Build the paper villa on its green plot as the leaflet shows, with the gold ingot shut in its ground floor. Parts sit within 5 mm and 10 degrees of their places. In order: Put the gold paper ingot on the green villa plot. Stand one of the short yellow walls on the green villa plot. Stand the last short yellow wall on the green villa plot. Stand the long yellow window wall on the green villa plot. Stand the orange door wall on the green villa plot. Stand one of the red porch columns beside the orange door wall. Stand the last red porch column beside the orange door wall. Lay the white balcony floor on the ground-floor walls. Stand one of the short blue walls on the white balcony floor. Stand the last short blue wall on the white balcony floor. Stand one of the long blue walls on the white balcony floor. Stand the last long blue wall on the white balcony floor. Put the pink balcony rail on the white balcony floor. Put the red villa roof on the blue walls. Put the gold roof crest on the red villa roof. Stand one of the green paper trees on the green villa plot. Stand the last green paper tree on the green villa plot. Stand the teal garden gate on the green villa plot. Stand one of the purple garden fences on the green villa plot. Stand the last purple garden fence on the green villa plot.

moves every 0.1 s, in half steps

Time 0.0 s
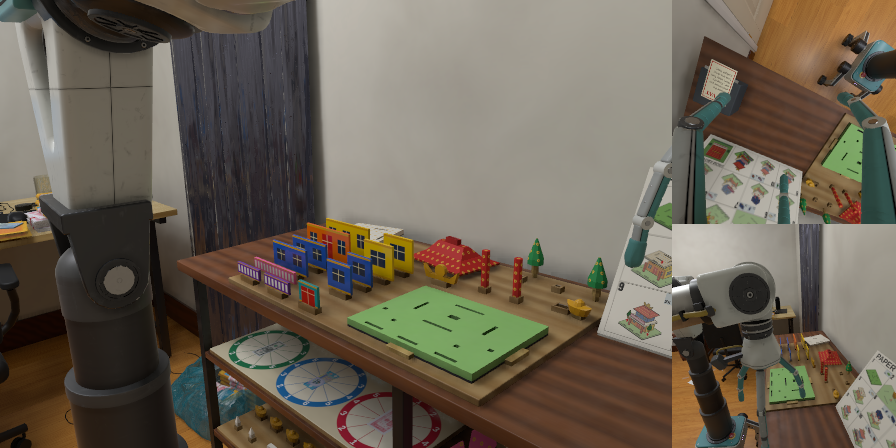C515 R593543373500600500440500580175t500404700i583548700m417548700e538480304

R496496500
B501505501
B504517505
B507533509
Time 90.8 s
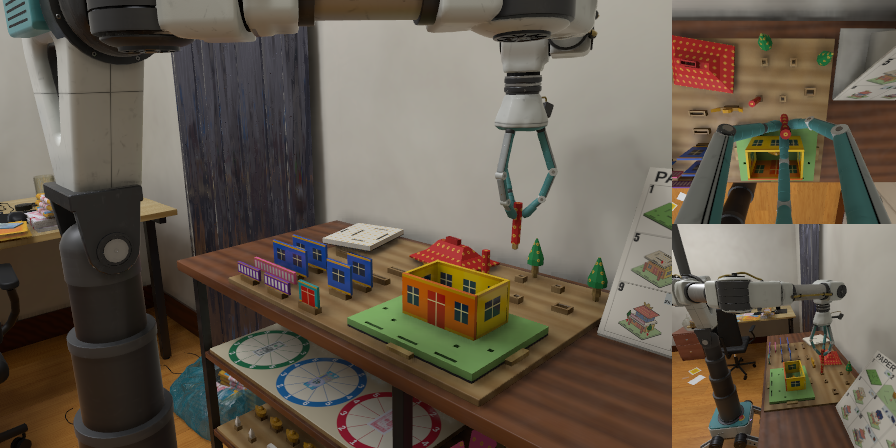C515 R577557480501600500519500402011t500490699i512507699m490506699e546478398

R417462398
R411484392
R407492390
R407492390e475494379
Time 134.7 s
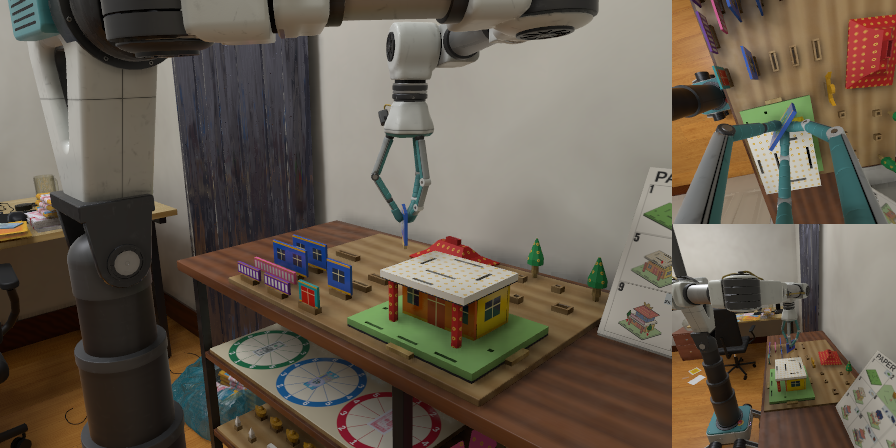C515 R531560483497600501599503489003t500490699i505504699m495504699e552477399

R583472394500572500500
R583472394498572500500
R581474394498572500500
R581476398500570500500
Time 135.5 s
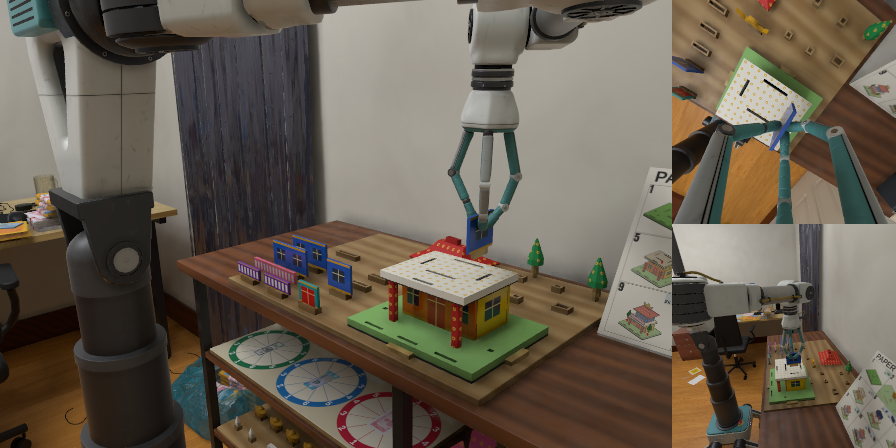C515 R556557453497600503568504426003t500490699i505504699m495504699e550475364

R510536484498512500500
R502524496500504500500
R498516500
hold
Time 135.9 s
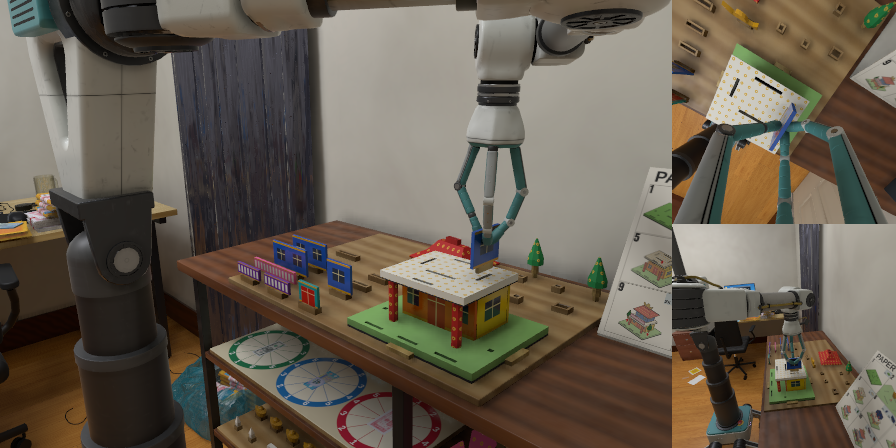C515 R557562451497600503565504424003t500490699i505504699m495504699e549477362

R498502500
R496500500
R496500500
hold
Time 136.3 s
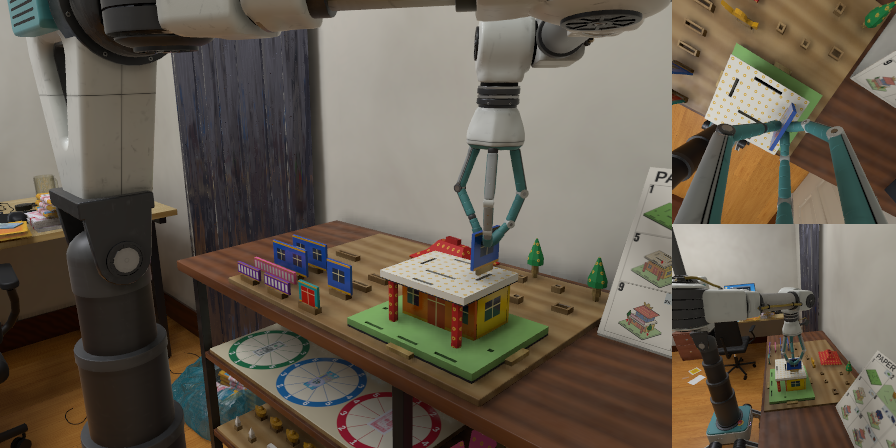C515 R557562451497600503565504424003t500490699i505504699m495504699e549478362

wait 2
R496502500
R496506498498502500500
R496508498
R496508500
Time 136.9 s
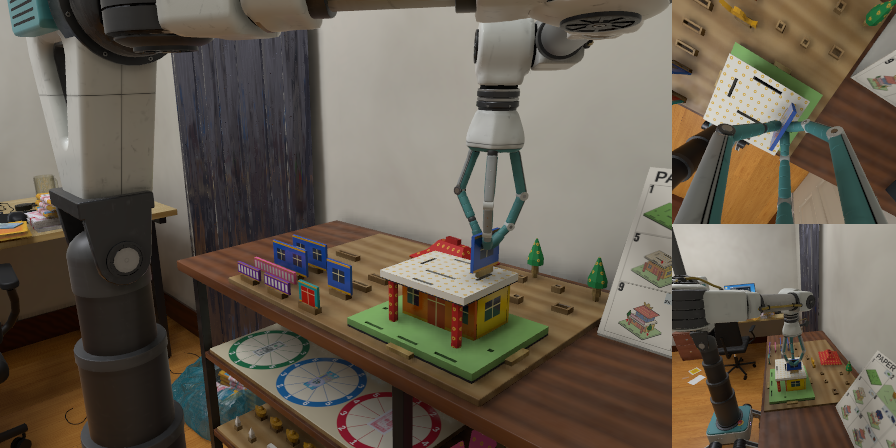C515 R557563451497600502565503424003t500490699i505504699m495504699e549478362

R496508500
R496508500
R496506500
hold
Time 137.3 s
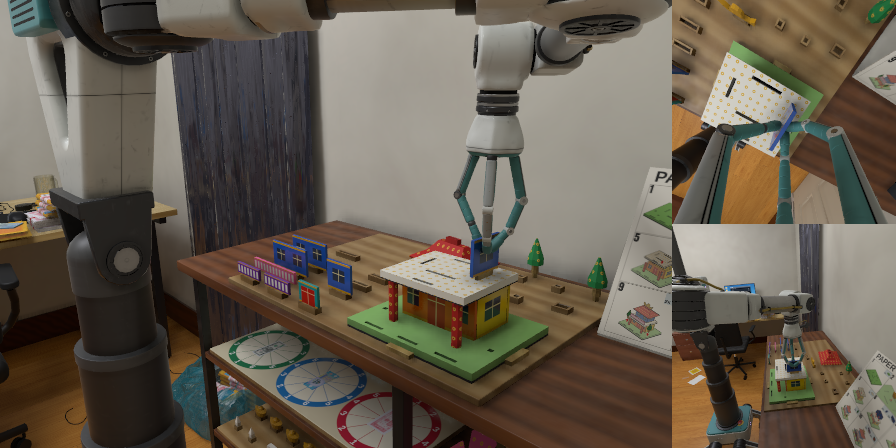C515 R557565451497600502565503424003t500490699i505504699m495504699e550479363

hold
hold
R496504500
R496510500
R496510500t500505498i496496497m504496497
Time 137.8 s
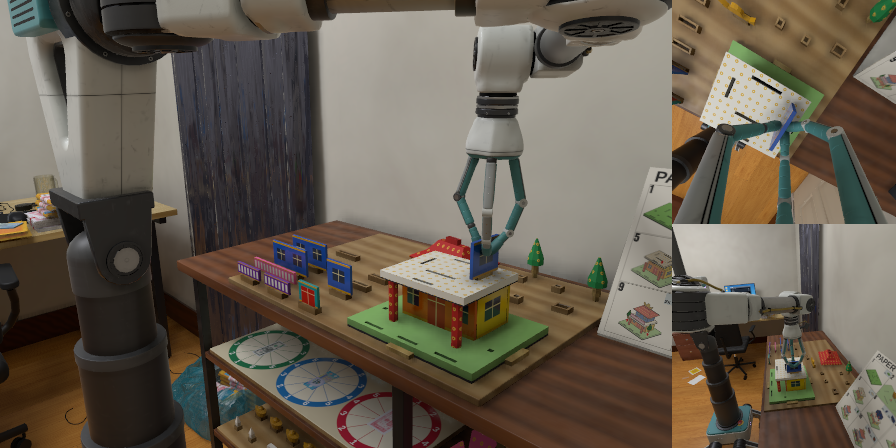C515 R556566451497600502565503424003t500490699i505504699m495504699e550479363

Rt500499500i503500500m497500500
Rt500495501i508503501m492503501
Rt500495500i509504501m491504501
Rt500495500i508504501m492503501
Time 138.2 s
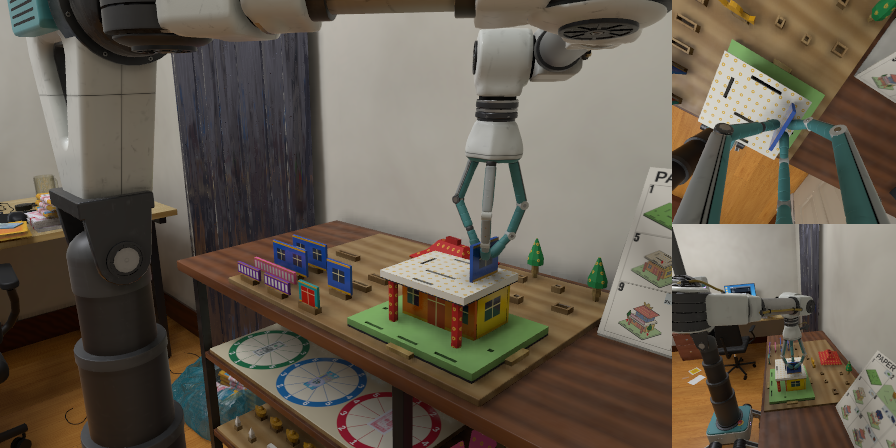C515 R556567451497600502565503424015t500485700i511507699m489507699e550479363

Rt500498500i503502500m497501500
hold
Rt500501500i499499500m501500500
hold
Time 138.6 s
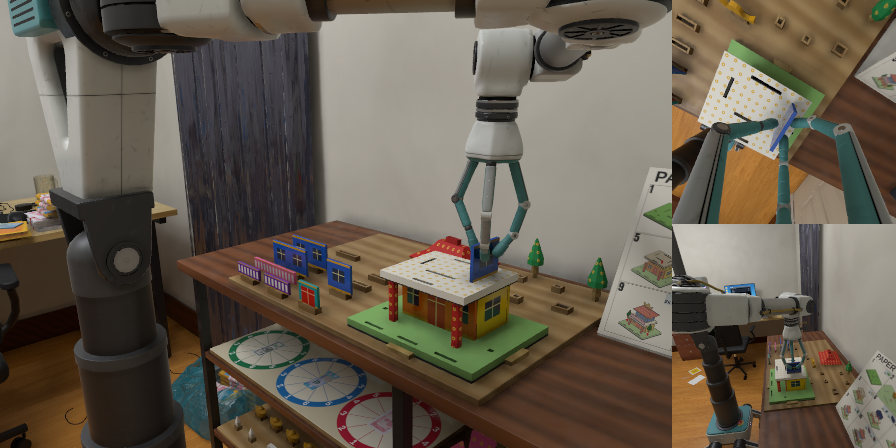C515 R556567451497600502565503424020t500483699i514509700m486508699e550479363

hold
R498480500
R498460500t500499500i501501500m499501500
R498426502
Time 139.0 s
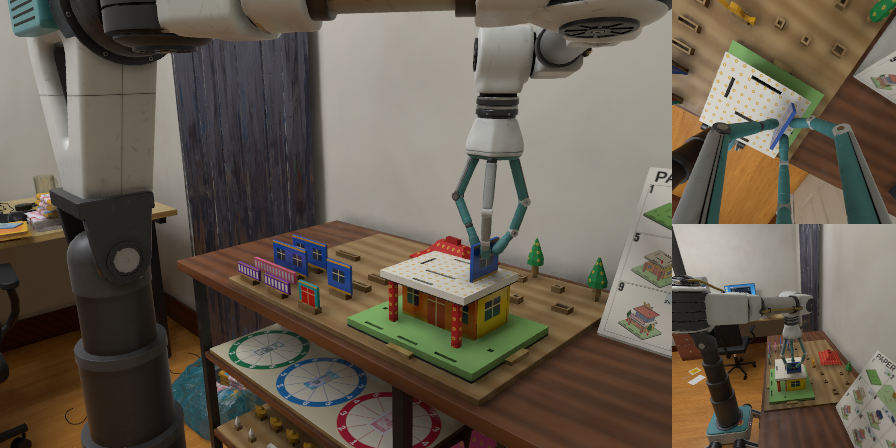C515 R557565451497600502565503424019t500484699i514508700m486508700e549479362

R494402502500498498500
R482388514500490498500t500499500
R465392527500476498500
R439434550498456500500e511474546
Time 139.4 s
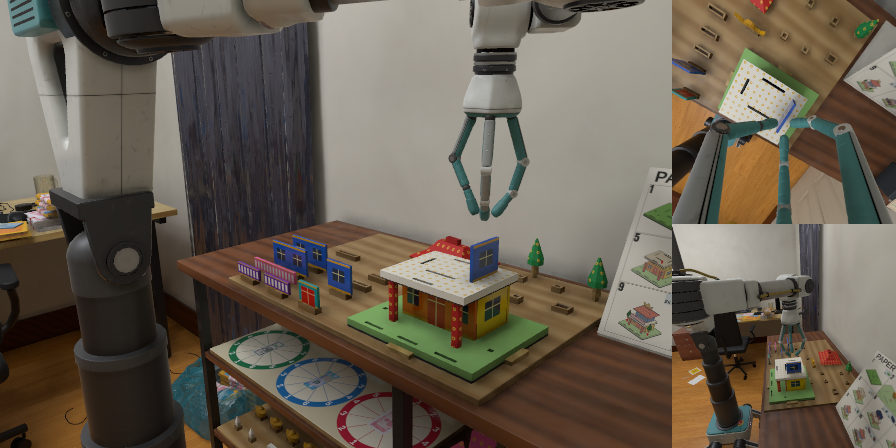C515 R555548453498600502568503427022t500482699i515509700m485509700e550474363

R420486568498440500500e514486568
R406528580498428500500
R402548583500424500500
R400556583500424500500
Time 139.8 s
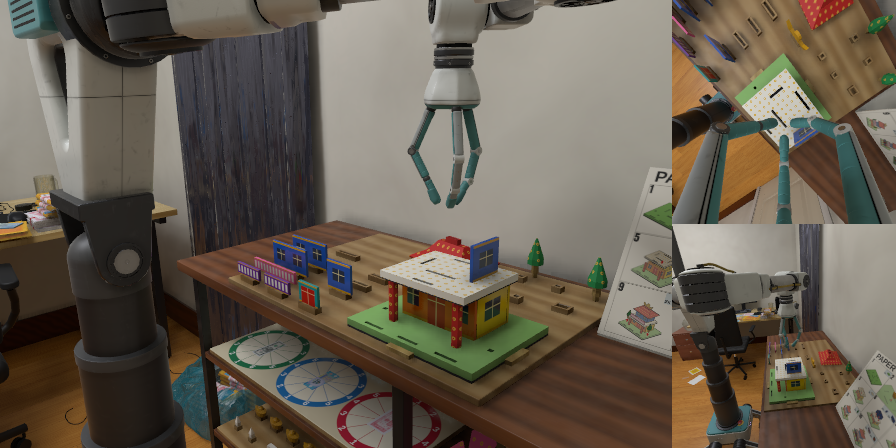C515 R541549464498600500590502457022t500482699i515509700m485509700e552472377

R400558581500426500500
R402558583500426500500
R402558581500426502500
R402558583502424502500
